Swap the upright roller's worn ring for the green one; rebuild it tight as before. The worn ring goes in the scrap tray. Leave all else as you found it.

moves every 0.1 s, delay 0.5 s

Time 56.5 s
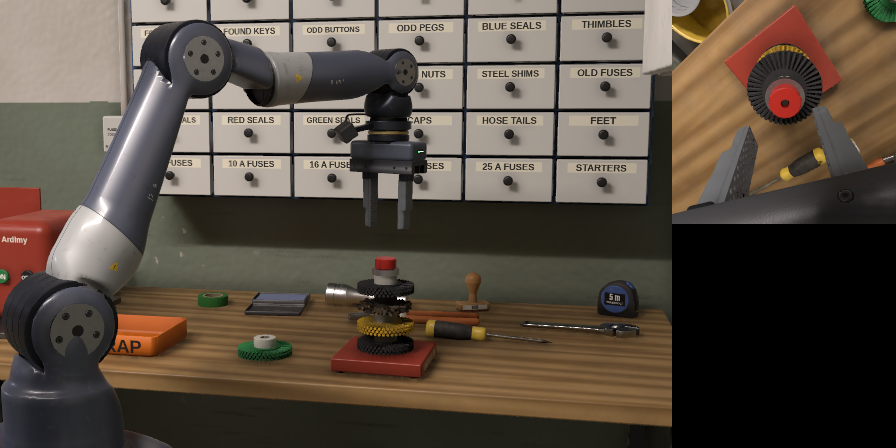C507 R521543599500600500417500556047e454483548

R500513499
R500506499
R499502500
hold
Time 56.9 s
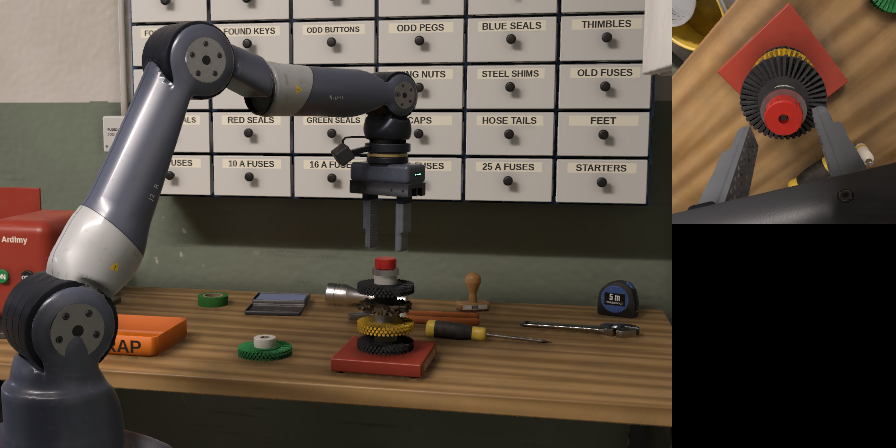C507 R521553599500600500422500563047e454483549

hold
R500499499500500500460
R500499499500500500460
R500499499500500500460
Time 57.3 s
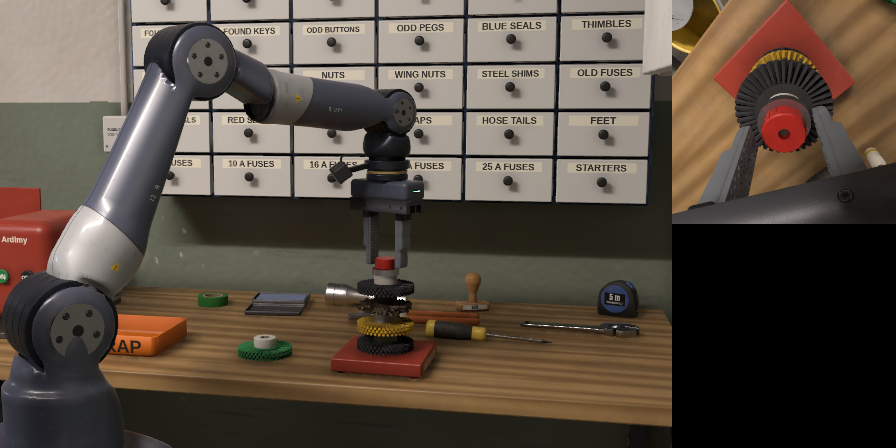C507 R521558599500600500425500566047e455484549

R499499499500500500462
hold
hold
hold
hold
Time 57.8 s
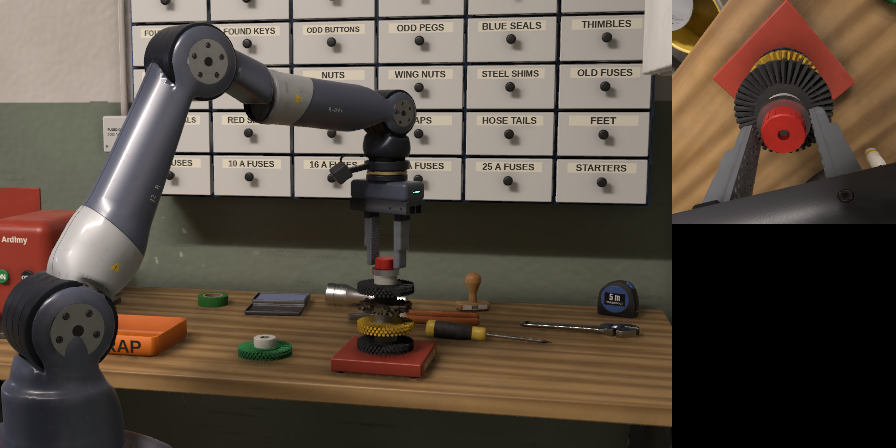C507 R521558599500600500424500566038e455484549

R500499499500492500500
R500499499500484500500
R500499499500480500500
R500499499500477500500
R500499499500464500500
R500499499501450500500
